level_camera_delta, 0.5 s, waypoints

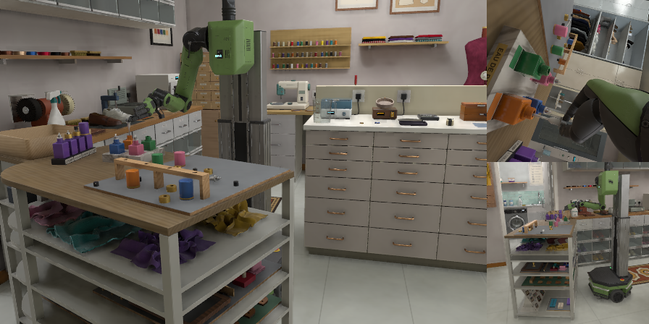R -477 226 1721, -80 36 -49, 50 -7 -86, 1, tips 15 34 124, 16 55 126, 7 43 65, -10 38 62. Base. Camera 1260, 0 24 97, 100 2 0

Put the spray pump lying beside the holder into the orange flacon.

R500526500500499501499t501511497i502489496m500500500r500500500 B500500500
